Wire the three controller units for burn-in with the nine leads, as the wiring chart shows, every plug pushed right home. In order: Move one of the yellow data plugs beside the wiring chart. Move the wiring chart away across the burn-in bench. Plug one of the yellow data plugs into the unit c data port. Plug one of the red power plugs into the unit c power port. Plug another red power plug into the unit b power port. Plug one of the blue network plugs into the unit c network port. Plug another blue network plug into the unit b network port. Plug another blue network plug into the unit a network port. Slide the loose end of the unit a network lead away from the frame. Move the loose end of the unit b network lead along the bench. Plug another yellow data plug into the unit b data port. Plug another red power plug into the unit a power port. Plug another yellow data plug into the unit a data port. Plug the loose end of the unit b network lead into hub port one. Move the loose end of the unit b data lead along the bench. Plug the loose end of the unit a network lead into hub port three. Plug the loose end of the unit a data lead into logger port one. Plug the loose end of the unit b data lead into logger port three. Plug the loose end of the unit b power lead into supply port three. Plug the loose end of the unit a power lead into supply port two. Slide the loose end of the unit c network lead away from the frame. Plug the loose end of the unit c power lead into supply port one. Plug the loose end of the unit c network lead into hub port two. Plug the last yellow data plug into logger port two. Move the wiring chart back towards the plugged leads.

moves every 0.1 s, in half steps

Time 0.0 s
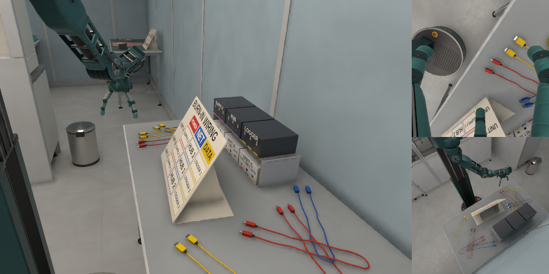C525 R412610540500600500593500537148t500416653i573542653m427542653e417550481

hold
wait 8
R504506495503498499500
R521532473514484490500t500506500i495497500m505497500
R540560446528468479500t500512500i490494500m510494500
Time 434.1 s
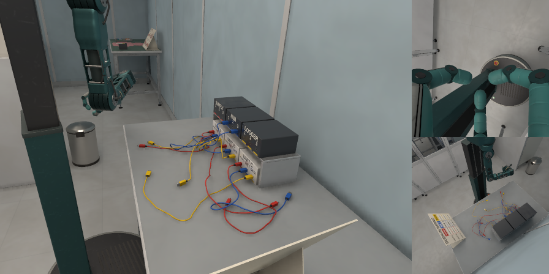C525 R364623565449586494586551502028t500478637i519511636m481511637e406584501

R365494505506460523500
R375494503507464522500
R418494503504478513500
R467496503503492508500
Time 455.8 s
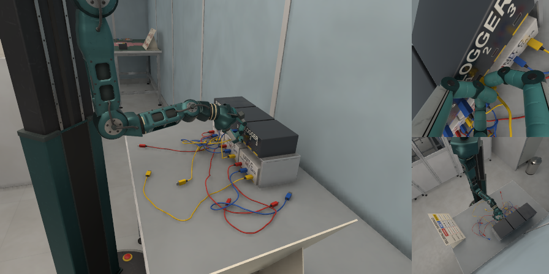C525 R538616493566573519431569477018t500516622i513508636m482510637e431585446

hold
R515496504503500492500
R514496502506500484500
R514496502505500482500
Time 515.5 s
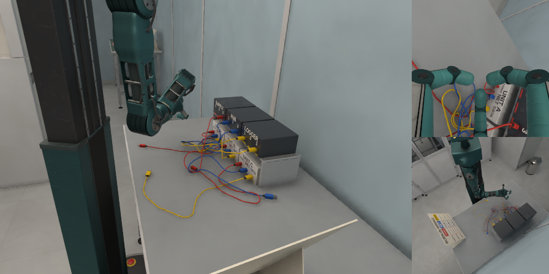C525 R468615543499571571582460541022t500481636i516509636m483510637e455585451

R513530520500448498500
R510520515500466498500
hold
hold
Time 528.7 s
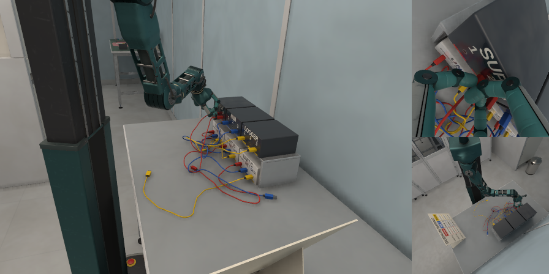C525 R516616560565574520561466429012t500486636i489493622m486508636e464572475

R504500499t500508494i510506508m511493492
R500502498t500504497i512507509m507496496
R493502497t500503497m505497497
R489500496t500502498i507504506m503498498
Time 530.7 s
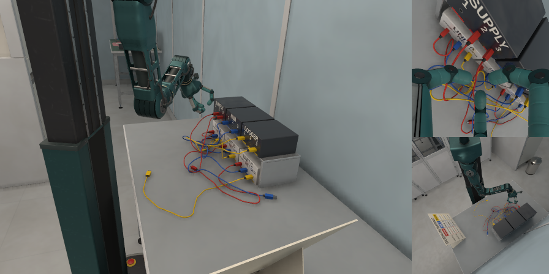C525 R503605541559580509549473417028t500477636i519511637m481511636e458576462

R509490369504556528500
R510492367504558528500
R512492367506558525500
R514492366507556521500
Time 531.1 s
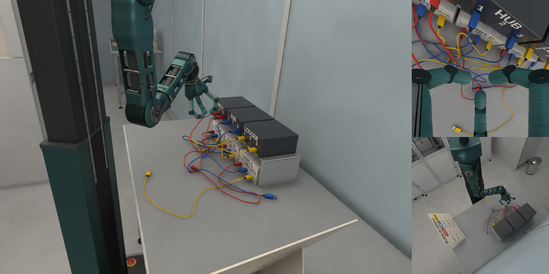C525 R504603513542591492517484403028t500477636i519511637m481511636e454577449

R518494366507556519500
R522496365507556517500
R527498367508556515500
R529500366510556511500
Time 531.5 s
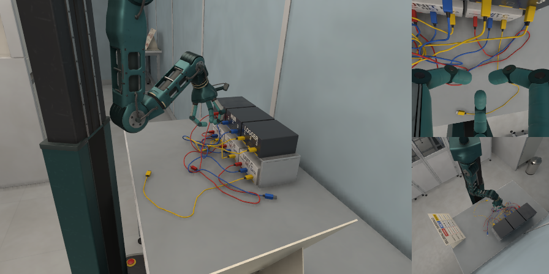C525 R508603485525596485480490403028t500477636i519511637m481511636e445577440

R533502368511558508500
R539506369511558504500
R543512370512558500500
R550518375513558494500
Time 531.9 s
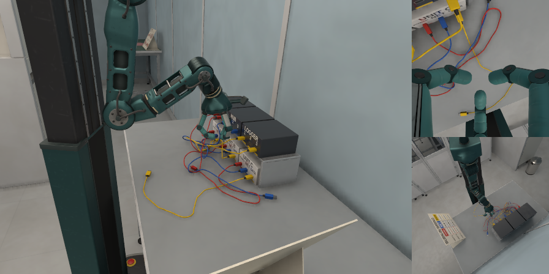C525 R516604459514598487443497418028t500477636i519511637m481511636e439576445

R556524385517558489500
R564532399518556483500
R568542417519554477500
R573552445522550470500
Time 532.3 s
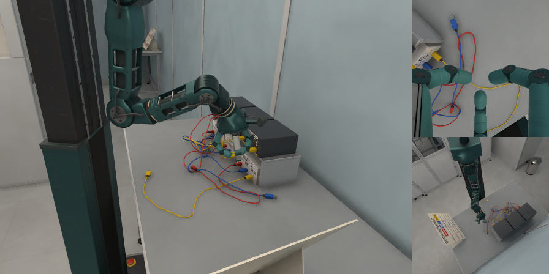C525 R528610438520598494416514447028t500477636i519511637m481511636e441576450

R575562473525544464500
R576574507526538458500
R571578532524532458500
R550564537519522467500
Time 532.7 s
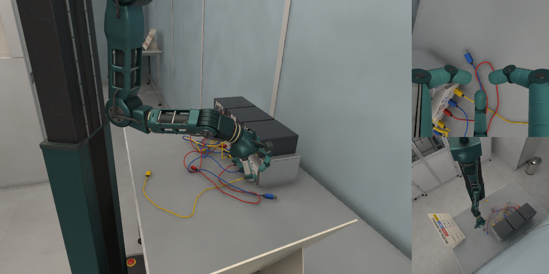C525 R545624439544590504413544476028t500477636i519511637m481511636e440576450

R530544528513512478500
R520534523508508485500
R518530524508506487500
R518530526508504487500
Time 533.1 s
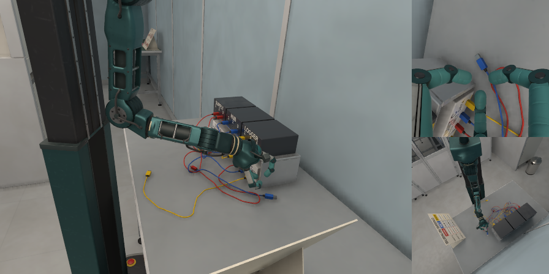C525 R550632444556583507418556486028t500477636i519511637m481511636e441576449

R515538520506504489500
R508552513
R503552504
R502528500
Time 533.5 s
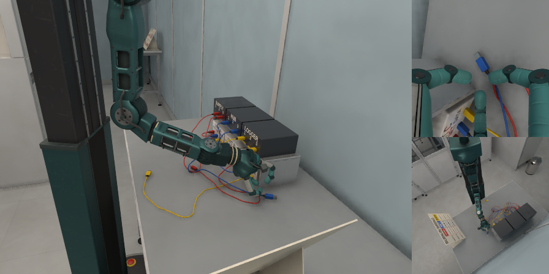C525 R552642448559580508421560489028t500477636i519511637m481511636e445577447

hold
hold
hold
R516508500
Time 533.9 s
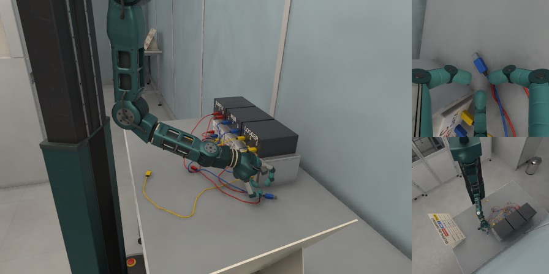C525 R552643447560580508421560489028t500477636i519511637m481511636e446577447

R530514498
R536518499
R528520500498500500500
R520520501
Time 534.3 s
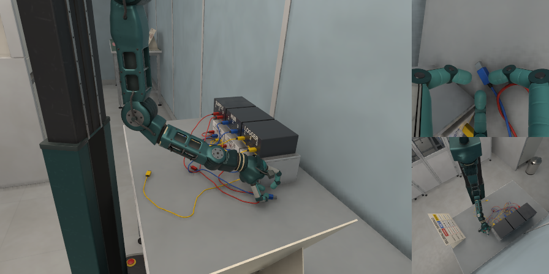C525 R558646447560580508421560489028t500477636i519511637m481511636e453577447

R510518501
R504516501
R502514500
hold
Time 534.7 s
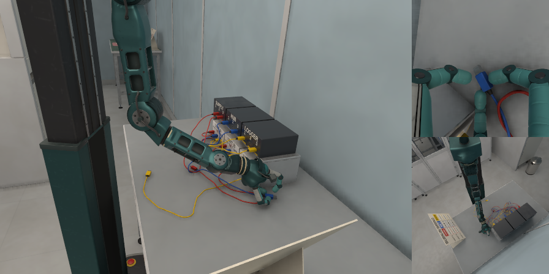C525 R560650447560580508421560489028t500477636i519511637m481511636e457577446

hold
hold
Rt500504500i498499500m502499501
Rt500506500i496497500m504498501
hold
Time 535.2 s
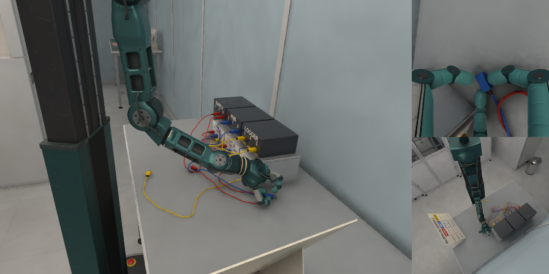C525 R560650447560580508421560489023t500481636i517510637m482510637e457577446

Rt500504500i495497500m505497500
Rt500504500i495497500m505497500
Ri500500499m501500499
R500502498t500504500i501500499m500500499
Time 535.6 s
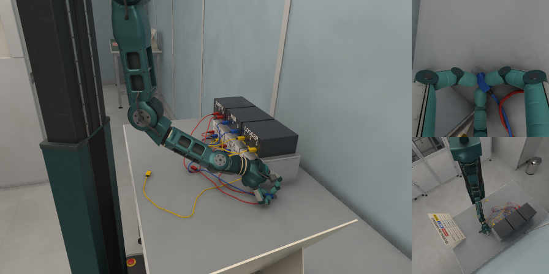C525 R560650447559580508421560489016t500486637i515509637m484509637e457577446

Rt500504500
Rt500504500
Rt500504500
Rt500504500
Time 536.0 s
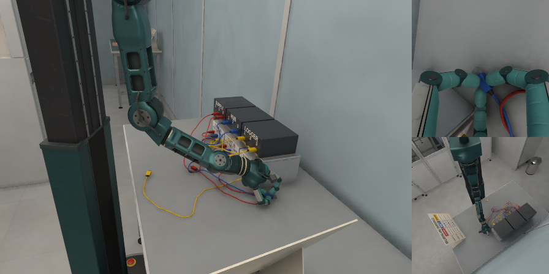C525 R560650447560580508421560489014t500490637i516509636m484509636e457577446

Rt500500499
Rt500502497i495497497m505497497
hold
Rt500503498i495497497
